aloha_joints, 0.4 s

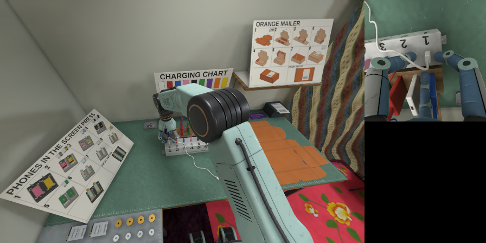R joints -23 40 74 -4 65 -27, 510 219 103, -12 -5 -99, 61 78 -11, 38, tips 0 -26 147, 22 13 147, -26 14 147. Torso joints 244. Base. Camera 55 201 695, 70 -8 -71, -12 -99 0
[-0.394, 0.698, 1.293, -0.065, 1.134, -0.478, 0.27, 0.000, -0.026, 0.147, 0.022, 0.013, 0.147, -0.026, 0.014, 0.147, 0.244, 0.000, 0.000, 0.000]

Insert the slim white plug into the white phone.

[-0.395, 0.680, 1.273, -0.065, 1.172, -0.480, 0.23, 0.000, -0.024, 0.146, 0.022, 0.013, 0.147, -0.022, 0.013, 0.147, 0.244, 0.000, 0.000, 0.000]
